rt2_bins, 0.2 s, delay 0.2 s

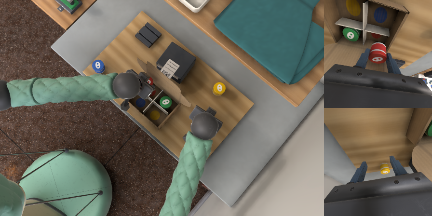R 661 -480 95, 37 2 -93, 7 100 5, 66. L 652 -222 118, 38 -7 -92, 20 98 0, 47. Base. Camera 392 -440 1314, 17 10 -98, 49 -87 0

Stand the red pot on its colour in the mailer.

0 157 135 126 125 126 130 103 128 128 128 128 128 128 152 128 128 128
